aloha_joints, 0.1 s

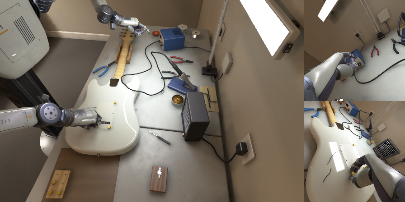R joints 114 46 -146 125 44 -18 51, 435 -139 81, 0 0 -100, 56 83 0, 17, tips 15 31 124, 24 63 125, 7 63 126, -10 40 66, -22 40 59. L joints 44 98 -76 135 5 -63 106, 429 464 138, 32 20 -93, -79 -48 -37, 0, tips 33 -78 94, 29 -110 121, 5 -40 64, -10 -37 59, -22 -37 54. Torso joints 640. Base. Camera 791 -405 716, -19 58 -79, 95 31 0
[0.770, 1.719, -1.319, 2.357, 0.081, -1.107, 1.845, 0.00, 0.033, -0.078, 0.094, 0.029, -0.110, 0.121, 0.005, -0.040, 0.064, -0.010, -0.037, 0.059, -0.022, -0.037, 0.054, 1.989, 0.797, -2.542, 2.177, 0.771, -0.309, 0.891, 0.18, 0.015, 0.031, 0.124, 0.024, 0.063, 0.125, 0.007, 0.063, 0.126, -0.010, 0.040, 0.066, -0.022, 0.040, 0.059, 0.640, 0.000, 0.000, 0.000]

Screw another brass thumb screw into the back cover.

[0.770, 1.718, -1.319, 2.357, 0.080, -1.109, 1.845, 0.00, 0.033, -0.078, 0.095, 0.029, -0.111, 0.121, 0.005, -0.040, 0.064, -0.010, -0.037, 0.059, -0.022, -0.037, 0.054, 2.027, 0.756, -2.599, 2.131, 1.065, -0.185, 0.524, 0.18, 0.015, 0.031, 0.124, 0.024, 0.063, 0.125, 0.007, 0.063, 0.126, -0.010, 0.040, 0.066, -0.022, 0.040, 0.059, 0.640, 0.000, 0.000, 0.000]
